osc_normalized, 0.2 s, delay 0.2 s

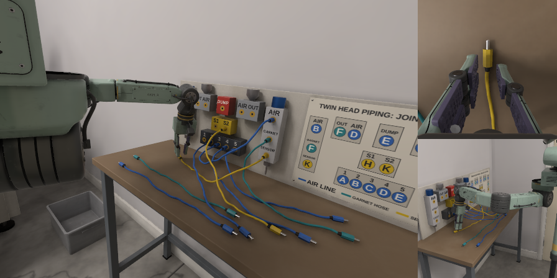R 731 224 45, 9 18 -98, 90 -44 0, 24. Base. Camera 166 -353 353, 76 58 -29, 63 -77 8

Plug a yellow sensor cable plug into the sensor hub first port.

[0.001, -0.001, -0.036, 0.000, 0.000, 0.000, 0.60, 0.000, 0.000, 0.000]
